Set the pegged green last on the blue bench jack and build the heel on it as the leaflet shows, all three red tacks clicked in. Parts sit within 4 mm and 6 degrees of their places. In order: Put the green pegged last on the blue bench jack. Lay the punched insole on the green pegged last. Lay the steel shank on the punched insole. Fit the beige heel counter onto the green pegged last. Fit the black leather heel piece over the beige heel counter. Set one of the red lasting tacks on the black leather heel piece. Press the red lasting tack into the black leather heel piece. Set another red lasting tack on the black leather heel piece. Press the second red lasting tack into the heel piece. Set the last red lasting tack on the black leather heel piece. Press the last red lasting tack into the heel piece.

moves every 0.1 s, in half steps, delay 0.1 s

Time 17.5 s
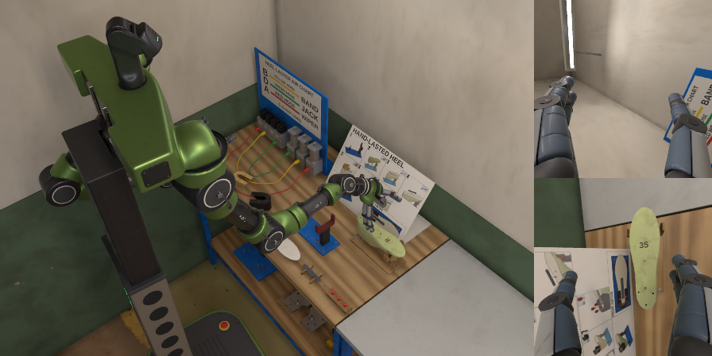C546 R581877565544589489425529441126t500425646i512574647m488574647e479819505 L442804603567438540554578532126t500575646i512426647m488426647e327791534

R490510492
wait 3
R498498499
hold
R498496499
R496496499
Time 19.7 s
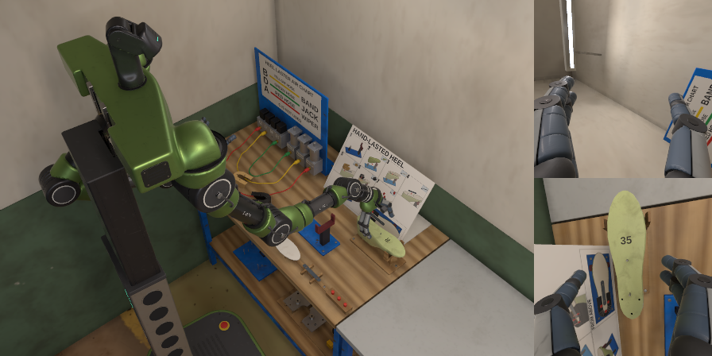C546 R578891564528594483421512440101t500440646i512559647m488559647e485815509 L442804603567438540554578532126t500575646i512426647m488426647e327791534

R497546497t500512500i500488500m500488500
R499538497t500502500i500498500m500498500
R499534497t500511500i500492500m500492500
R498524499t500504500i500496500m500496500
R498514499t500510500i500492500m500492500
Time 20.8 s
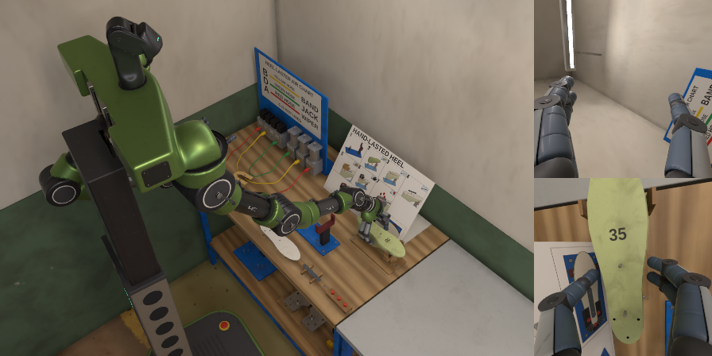C546 R578902563522596484420508440067t500457646i512541647m488541647e492810513 L442804603567438540554578532126t500575646i512426647m488426647e327790534

Rt500512500
Rt500512500i500488500m500488500
Rt500504499i500497499m500498499
Rt500512497i500490498m500492498
Rt500521493i500483496m500485496
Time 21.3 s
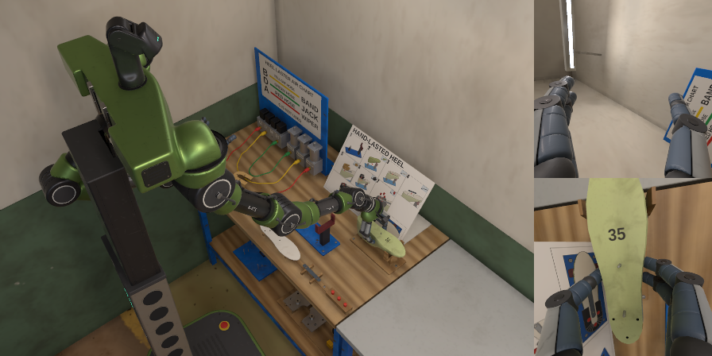C546 R578902563522596484420508440049t500466646i512534647m488532647e492810514 L442804603567438540554578532126t500575646i512426647m488426647e327791534

Rt500524492i500480495m500482495
R498494499t500524492i500478494m500481495
R498478499
R498458499
R498432499
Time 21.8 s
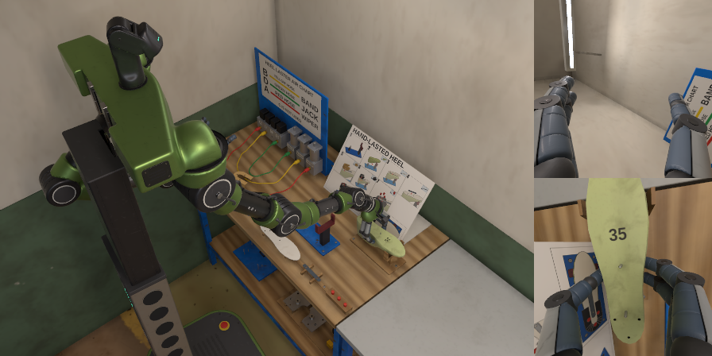C546 R578902563522596484420508440047t500469645i512534647m488532647e491811513 L442804603567438540554578532126t500575646i512426647m488426647e327790534

R495414502
R478398517495498491500
R459392540491498486500
R431410567
R407436588
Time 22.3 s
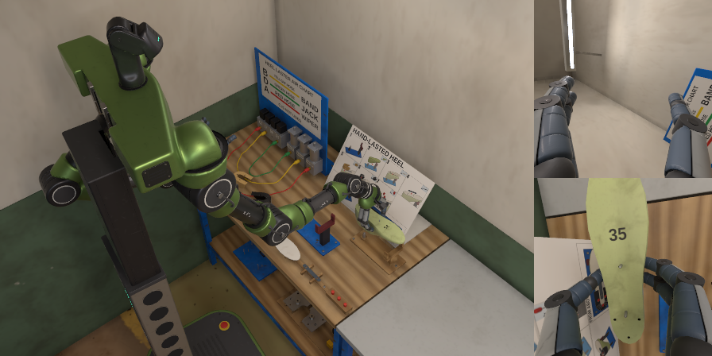C546 R575885566526595482421510439047t500469645i512534647m488532647e484816509 L442804603567437540554578532126t500575646i512426647m488426647e327790534

R393460602500502500500
R385472607
R380476603503500503500
R370478591503500503500
R360482567502500505500
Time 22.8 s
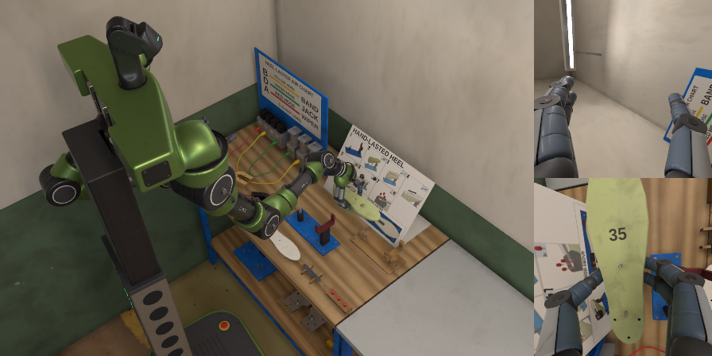C546 R554878586527594481421511440047t500469645i512534647m488532647e476817515 L442804603567438540554578532126t500575646i512426647m488426647e327791534

R351488540502500505500
R353498509502500505500
R361506486504500506500
R388512473
R417512471502500505500
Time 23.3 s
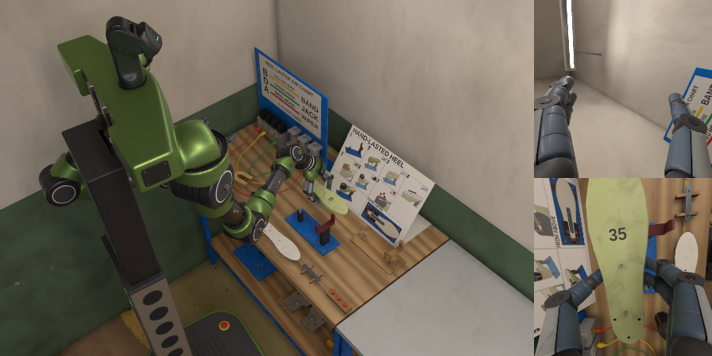C546 R527877591524596483421509440047t500469645i512534647m488532647e465821513 L442804603567437540554578532126t500575646i512426647m488426647e327790534

R450508478
hold
hold
hold
hold
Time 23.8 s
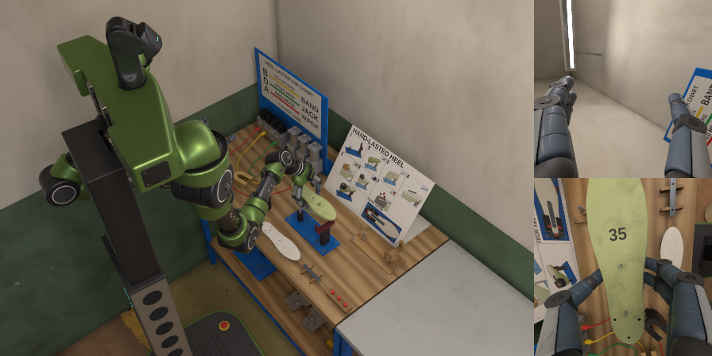C546 R518879588523596484421508440047t500469645i512534647m488532647e460823507 L442804603567438540554578532126t500575646i512426647m488426647e327791534

hold
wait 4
R498500499501502503500
R498504499502502505500
R499512497
R499520497
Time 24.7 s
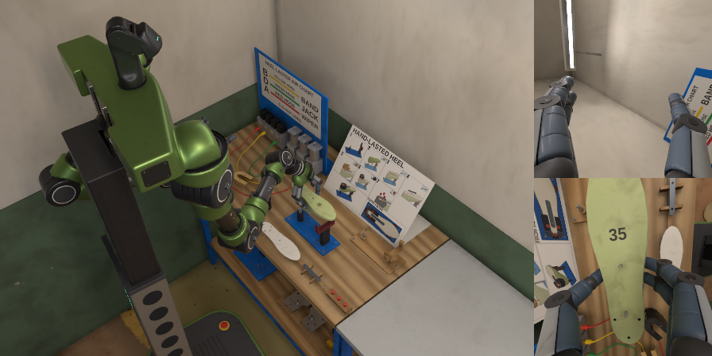C546 R518879588521596484420508440047t500469645i512534647m488532647e460823507 L442804603567438540554578532126t500575646i512426647m488426647e327791534

R499526497
R499530497
R501530498
R498532499
R500532500
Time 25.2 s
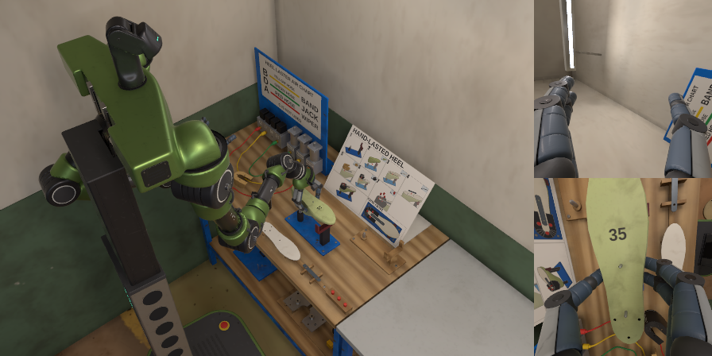C546 R518885588520597484420507441047t500469645i512534647m488532647e460823507 L442804603567438540554578532126t500575646i512426647m488426647e327791534

R499532497
R499526497
R499520497
R499514497
R498508499
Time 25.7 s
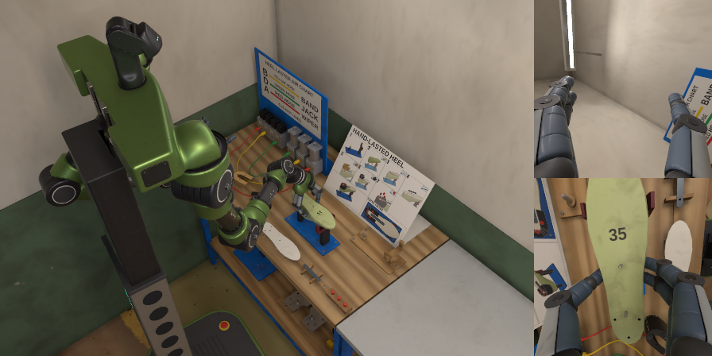C546 R518891588520597484420507441047t500469645i512534647m488532647e461823508 L442804603567438540554578532126t500575646i512426647m488426647e327791534

R499504497
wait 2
R499502497t500517496i500483496m500485497
Rt500506499i500494499m500495499
Rt500499500i500501500m500501500
Rt500498500i500502500m500502500
Rt500497500i500503500m500503500
Rt500497500i500504500m500504500
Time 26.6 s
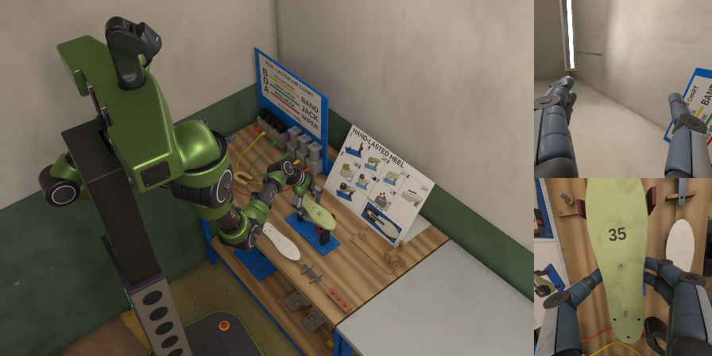C546 R518892588520597484420507441051t500466645i512536647m488533647e461823509 L441804603567437540554578532126t500575646i512426647m488426647e327791534

Rt500491500i500508500m500508500
Ri500505500
hold
hold
hold
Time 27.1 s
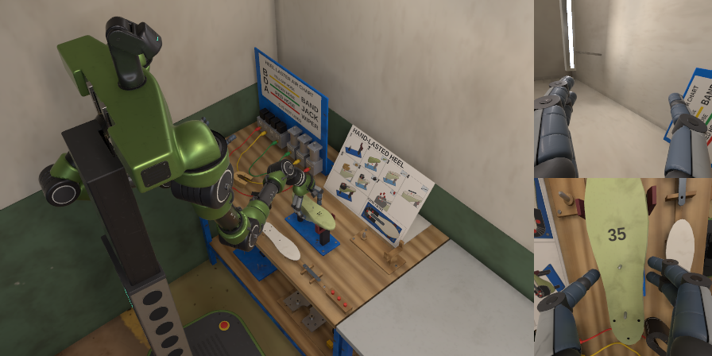C546 R518892588520597484420507441067t500457645i512542647m488541647e461823509 L442804603567437540554578532126t500575646i512426647m488426647e327791534

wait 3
R501498498
hold
hold
R501478498
R497454497
R485424494503500503500
R464410488504500506500
R429428478506500511500
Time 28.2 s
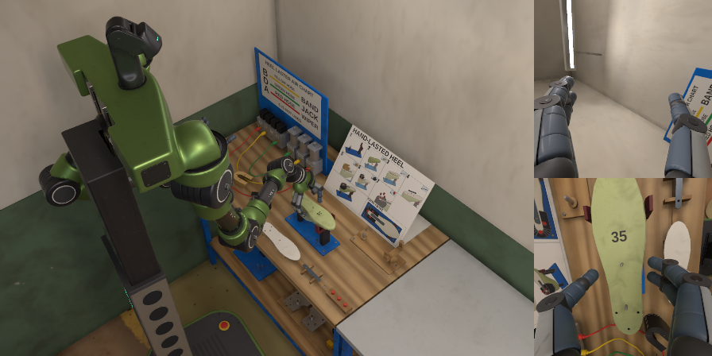C546 R518887588520597484420507441068t500457645i512542647m488542647e460823507 L442804603567438540554578532126t500575646i512426647m488426647e327791534

R395464467509500514500
R378514461510500517500
R380556461512498520500
R399592467513498522500
R418618474513498522500
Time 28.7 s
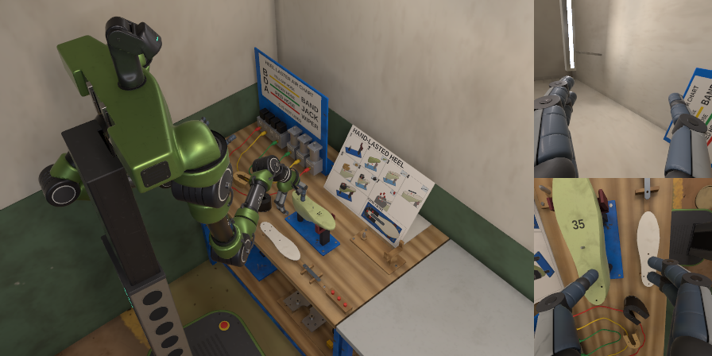C546 R500882583511599491420504441068t500457645i512542647m488542647e454827496 L441804603567437540554578532126t500575646i512426647m488426647e327791534

R435628479512500520500
R445624482510500517500
R460606486
R476582490505498509500
R489550496
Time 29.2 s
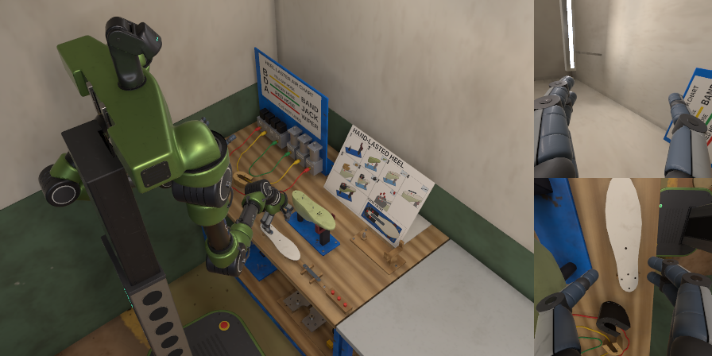C546 R486904579499600497420498440068t500457645i512542647m488542647e451828489 L442804603567437540554578532126t500575646i512426647m488426647e327791534

hold
hold
hold
hold
hold
hold
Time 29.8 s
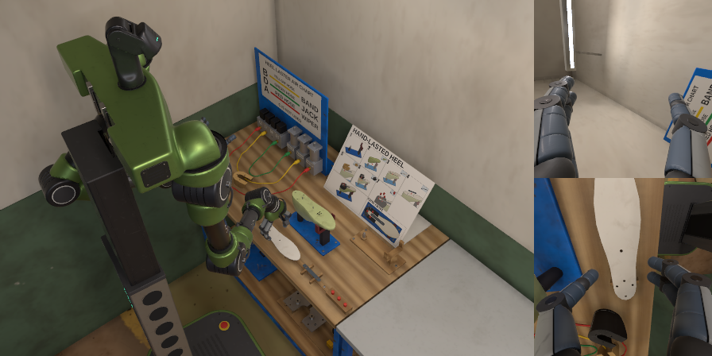C546 R485911579497600499420497440068t500457645i512542647m488542647e451828490 L441804603567437540554578532126t500575646i512426647m488426647e327791534

hold
R500518500
R500534500499502497500
R500546500
R500546500
R500540500
R498534499
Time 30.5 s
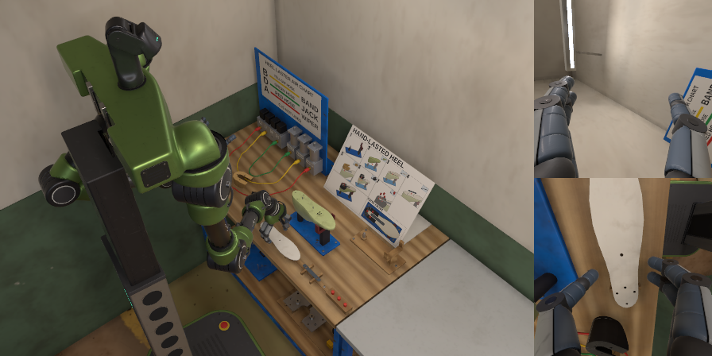C546 R485917579498600498420497440068t500457645i512542647m488542647e452828492 L441804603567437540554578532126t500575646i512426647m488426647e327791534

R499522497
hold
hold
hold
hold
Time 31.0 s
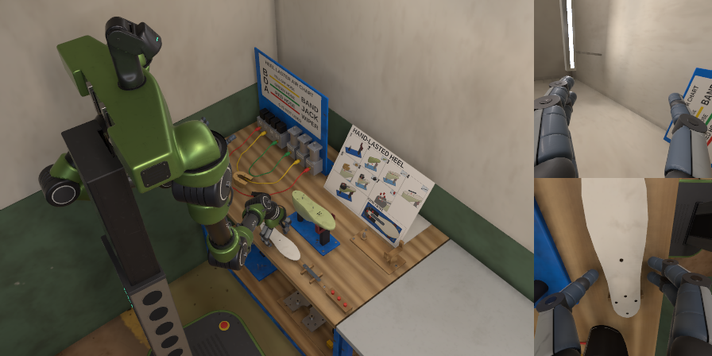C546 R485921579498600498420498440068t500457645i512542647m488542647e452827494 L441804603567437540554578532126t500575646i512426647m488426647e327791534

Rt500509501i500492500m500492500
Rt500512501i500488500m500488500
Rt500512500i500488500m500488500
Rm500493500
Ri500497499m500498499
Rt500506499i500495499m500497499
Rt500509498i500493498m500495499
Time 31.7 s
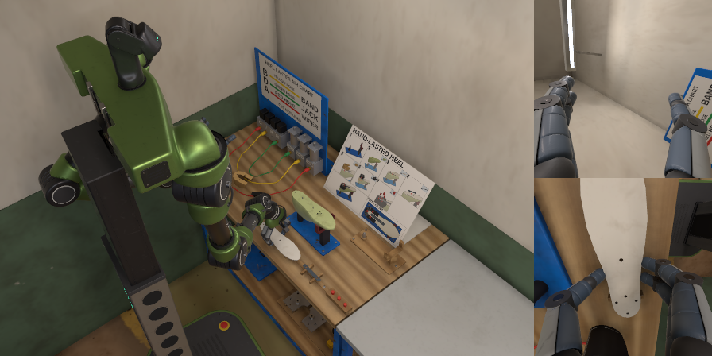C546 R485921579498600498420498440047t500467646i512533647m488531646e452827494 L441804603567437540554578532126t500575646i512426647m488426647e327791534

hold
R500490500t500509498i500492498m500494499
R502470501
R510440502i500491499
R522412504
R535388509
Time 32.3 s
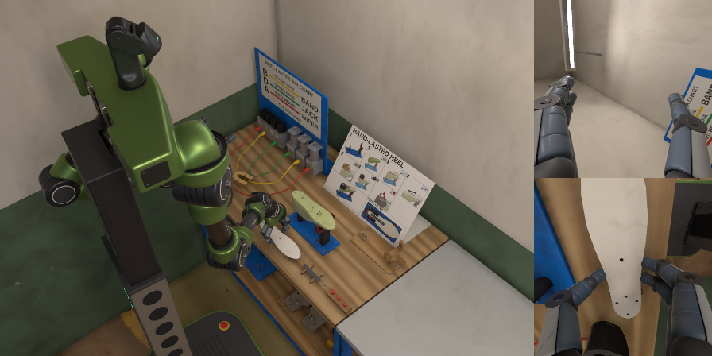C546 R485918579498600498420498440045t500469645i512532646m488530646e452827493 L442804603567437540554578532126t500575646i512426647m488426647e327791534

R544370513
R552360514
R554356515498500499500
R568368518
R589390526
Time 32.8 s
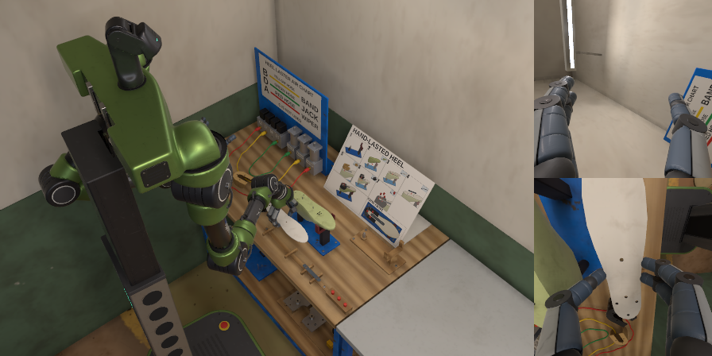C546 R493894581498600499420498440045t500469645i512532647m488530646e453828491 L441804603567437540554578532126t500575646i512426647m488426647e327791534

R610426532
R621464537
R606500531498500499500
R574526520
R541532510
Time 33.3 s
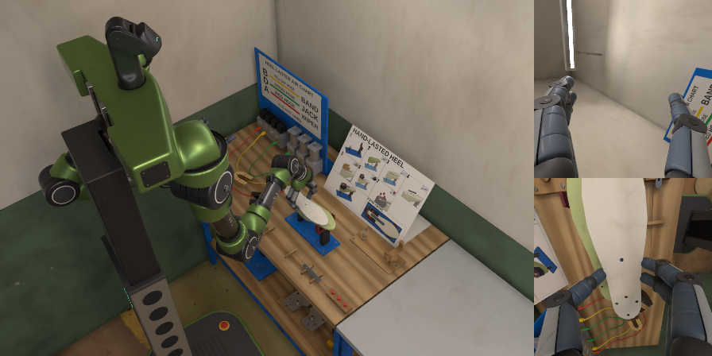C546 R513880588498600498420497440045t500469645i512532647m488530646e460825502 L442804603567438540554578532126t500575646i512426647m488426647e327791534

R516524502
hold
hold
hold
hold
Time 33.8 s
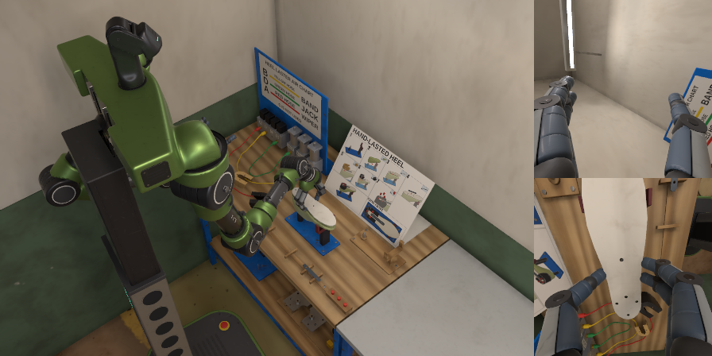C546 R518884589499600497420497440045t500469645i512532647m488530646e463824505 L442804603567437540554578532126t500575646i512426647m488426647e327791534

hold
hold
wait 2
R498500499498500499500
R497502501494502498500
R497506501
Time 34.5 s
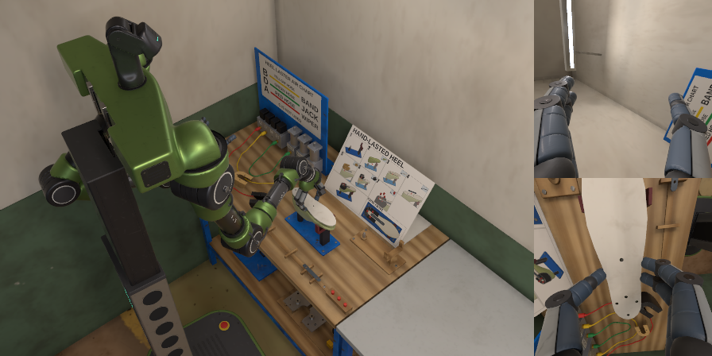C546 R518884589499600497420497440045t500469645i512532647m488530646e463824505 L442804603567437540554578532126t500575646i512426647m488426647e327791534

R499508502
R500510500
R500510500
R499510497
R499510497
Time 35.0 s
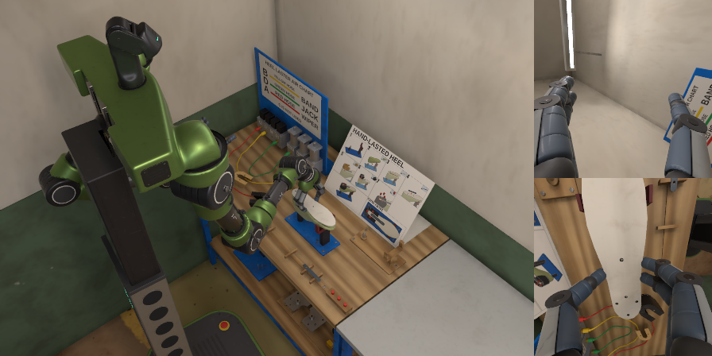C546 R518886589500600495419497441045t500469645i512532647m488530646e463823506 L442804603567438540554578532126t500575646i512426647m488426647e327791534

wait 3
Rt500508499
Rt500501502i500498501m500501502
Rt500488504i500510502m500517504
Rt500470503i500529502m500529503
Rt500460499i500532501m500540499
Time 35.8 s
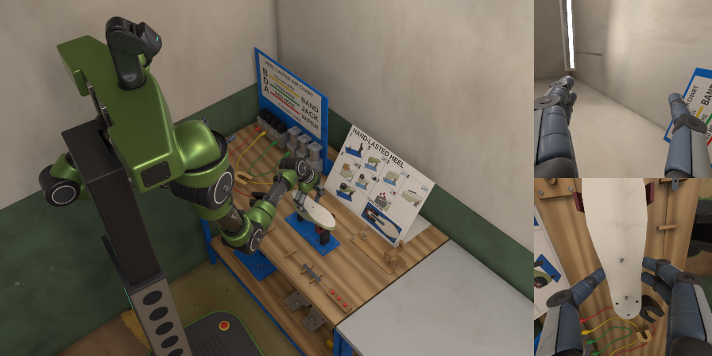C546 R518887589500600495419497441050t500467647i512534648m488534648e463823506 L442804603567437540554578532126t500575646i512426647m488426647e327791534

Ri500528499
Ri500515497m500518496
Rt500492498i500511497
hold
R501494498t500503500i500499499m500497500
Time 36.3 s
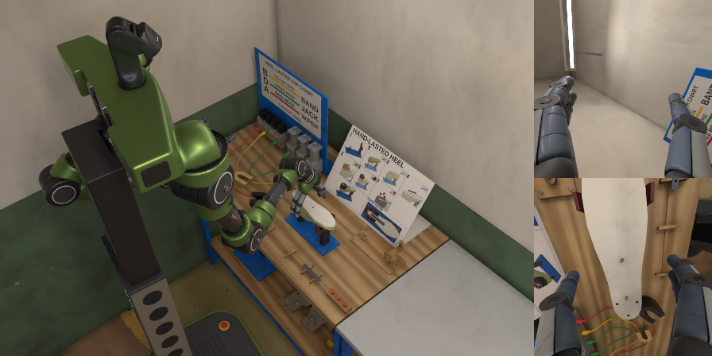C546 R518887589500600495419497441126t500427646i512569648m488573647e463823506 L442804603567437540554578532126t500575646i512426647m488426647e327791534

R499476497t500512500i500489500m500488500
R499456491m500488500
R499448459501500498500t500510499i500489499m500489499
R497454419t500510499i500490499m500490499
R496470380500498496500t500511500i500489500m500489500
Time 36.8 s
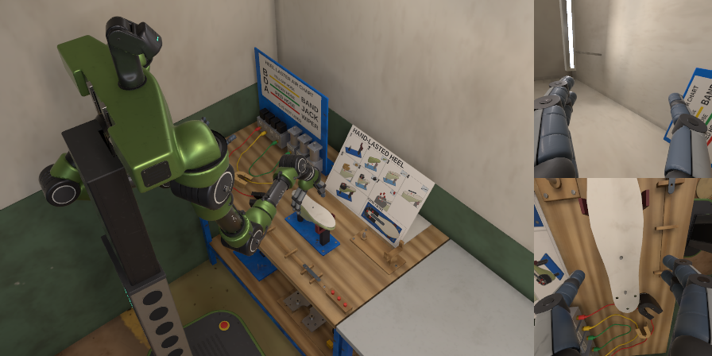C546 R518882588500600495419497441106t500437646i512561647m488561647e463824505 L442804603567438540554578532126t500575646i512426647m488426647e327791534

R494486356t500511500i500488500m500488500
R493498343500498496500t500512500i500488497m500487498
R494512341500500496500t500511496i500488494m500488494
R494544356500500494500t500511491i500487487m500487488
R495580377498500493500t500513485i500487487m500487486
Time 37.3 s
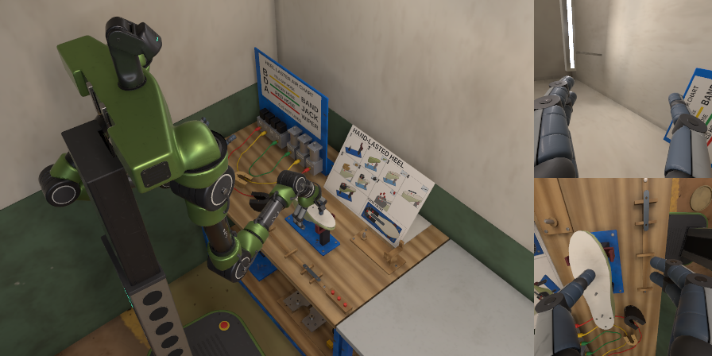C546 R517879562503600496420499440072t500454645i512543644m488543645e452828484 L442804603567437540554578532126t500575646i512426647m488426647e327791534

R496614402498498493500t500512487i500489490m500489490
R497632419t500511491i500490495m500490494
R497636432500498496500t500511496i500491498m500491498
R497630441500500496500t500507499i500494499m500494499
R496612455t500505500i500495500m500495500
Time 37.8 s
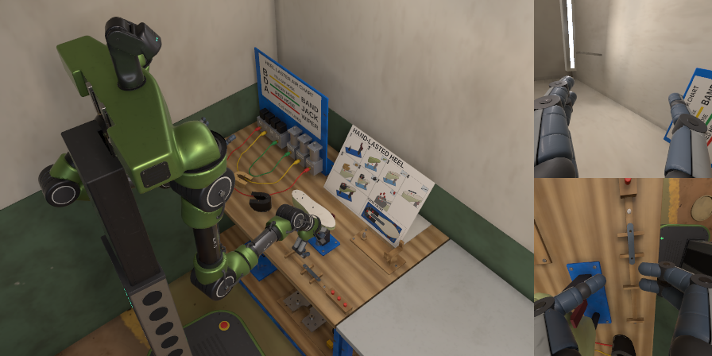C546 R517899543506600495420502440037t500471630i512526631m488526631e443828472 L441804603567437540554578532126t500575646i512426647m488426647e327791534

R498586473t500501500i500499500m500499500
R499554487t500505498i500496499m500496499
Rt500502500i500499500m500499500
Rt500505498i500496499m500497499
Rt500500501i500501500m500500501
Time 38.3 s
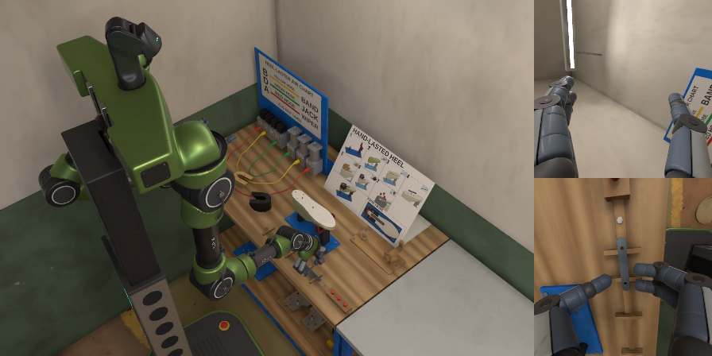C546 R516915537508600495420503440025t500478628i512520630m488521630e442828472 L442804603567437540554578532126t500575646i512426647m488426647e327791534

hold
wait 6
R502500501
hold
hold
R500500500
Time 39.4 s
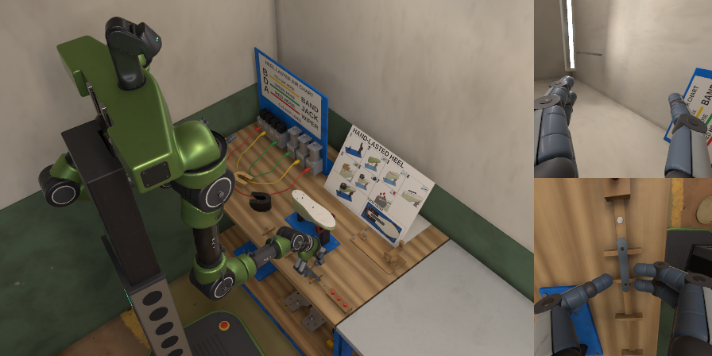C546 R517916537508600495420503440025t500478629i512521630m488521631e442828472 L442804603567437540554578532126t500575646i512426647m488426647e327791534

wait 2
R497512501
R497526501
R499534502501498498500
R499534502
R499528502
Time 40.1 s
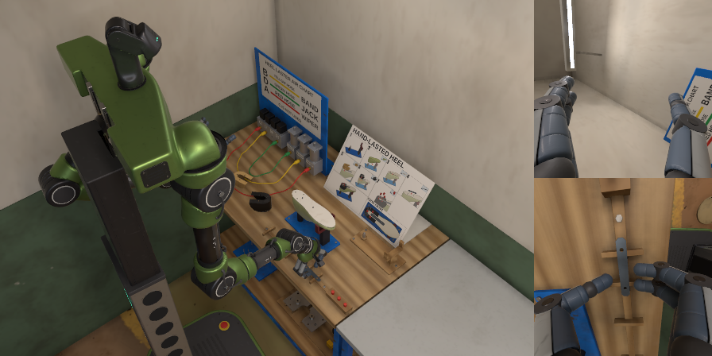C546 R516919537508600495420504440025t500478629i512521630m488521631e443828473 L441804603567437540554578532126t500575646i512426647m488426647e327791534

R500524500
R500516500
R500510500
hold
hold
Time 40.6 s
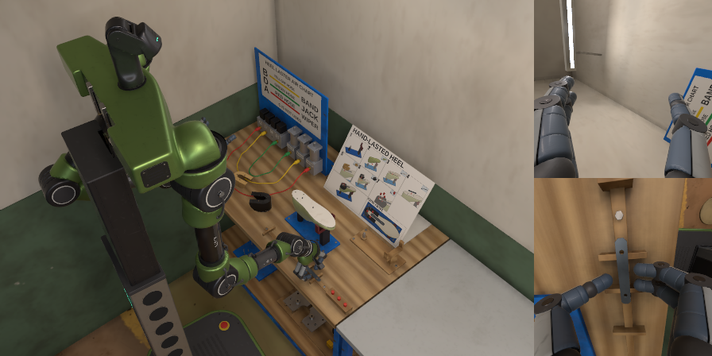C546 R516923537509600495421504439025t500478629i512521630m488521631e444828474 L442804603567437540554578532126t500575646i512426647m488426647e327791534

hold
Rt500504500i500496500m500495499
Rt500505500
Ri500495500m500495500
Rt500505500i500495500m500495500
Rt500505500i500495500m500495500
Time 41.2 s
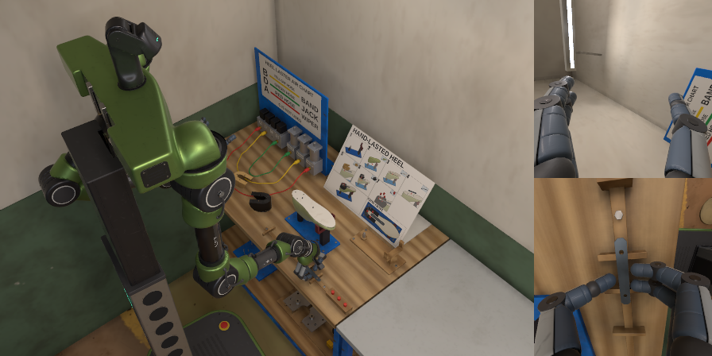C546 R516923537509600495421504439016t500483629i512517630m488516630e445828474 L442804603567437540554578532126t500575646i512426647m488426647e327791534

Rt500505500i500495500m500495500
Rt500505500i500495500m500495500
Rt500502500i500495500m500500501
Ri500499500m500499500
Rt500502498m500498498
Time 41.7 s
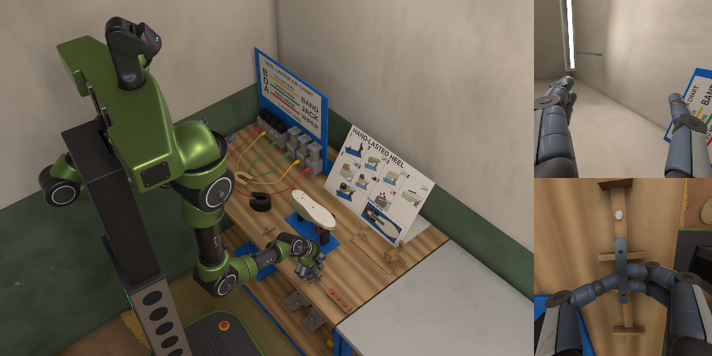C546 R516923537509600495421504439006t500488630i512512631m488512631e444828474 L441804603567437540554578532126t500575646i512426647m488426647e327791534

R500498500t500503498i500498498m500497498
R500480500t500504498m500497498
R500458506m500497499
R499428523
R500402543t500504498i500498499m500496499
R499384562i500497499
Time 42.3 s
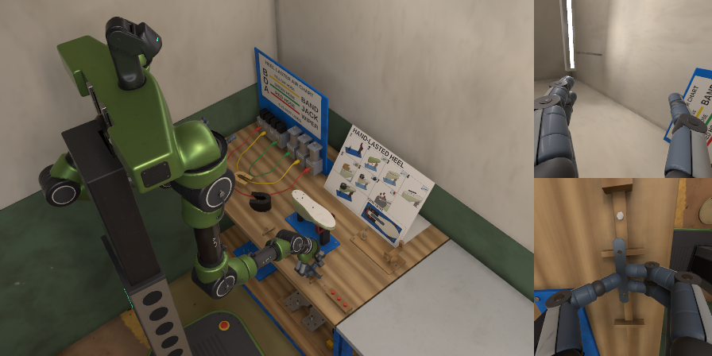C546 R516918538509600495421504439005t500489629i512511630m488511630e443828473 L442804603567437540554578532126t500575646i512426647m488426647e327791534

R499372573
R500368582
R500370586
R500390603
R498414620
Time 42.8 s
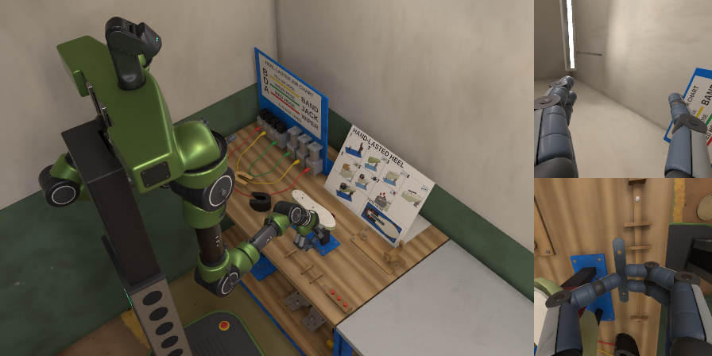C546 R516895552509599495421504439004t500489629i512511630m488511631e446829475 L441804603567437540554578532126t500575646i512426647m488426647e327791534

R497442639
R498462647
R500478648500498500500
R500490637
R499504607
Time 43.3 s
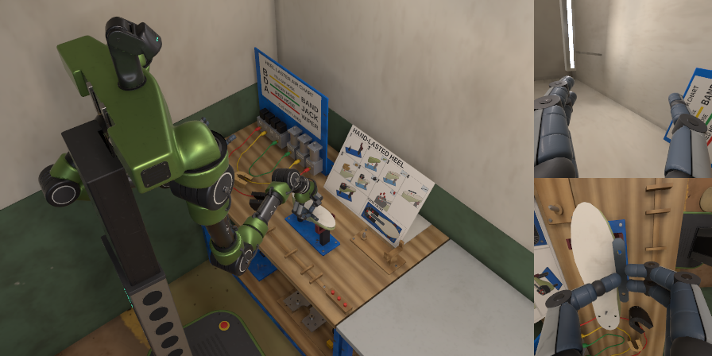C546 R516883577509599495421504439004t500489629i512511630m488511631e456827493 L442804603567437540554578532126t500575646i512426647m488426647e327791534

R498516570
R499518536
hold
hold
hold
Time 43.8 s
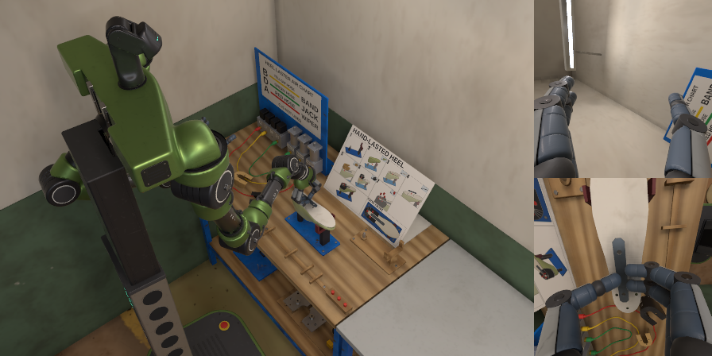C546 R516885592509599495421504439004t500489629i512511630m488511631e461824506 L442804603567438540554578532126t500575646i512426647m488426647e327791534

hold
R499500497
Rt500505497i500498500m500496498
hold
hold
R500498496
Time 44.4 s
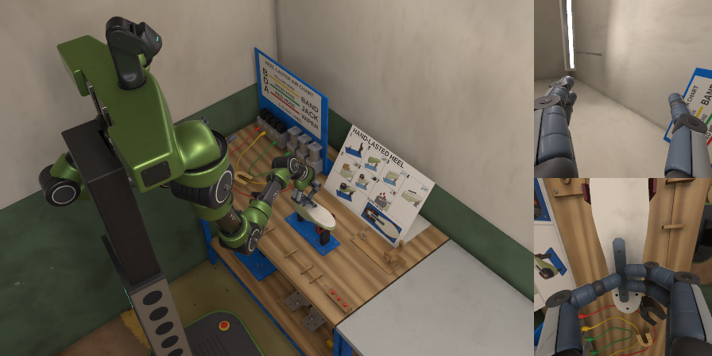C546 R516885592509599495421504439004t500489629i512511631m488511631e461824506 L442804603567438540554578532126t500575646i512426647m488426647e327791534

hold
hold
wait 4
R497500497
R495502496502502501500
R495506496504502501500
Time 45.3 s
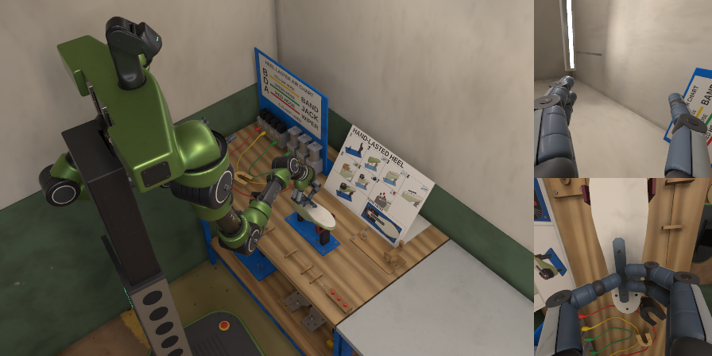C546 R516885592509599495421504439004t500489629i512511631m488511631e461824505 L442804603567437540554578532126t500575646i512426647m488426647e327791534

R497508497
R499508497
R499510497
R498510499
R498508499
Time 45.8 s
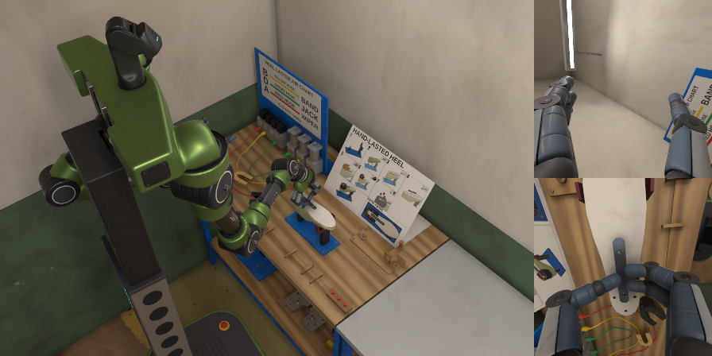C546 R516887591508600497421504439004t500489629i512511631m488511631e461824505 L442804603567437540554578532126t500575646i512426647m488426647e327791534

R498506499
hold
hold
hold
Rt500504498i500499499m500497498
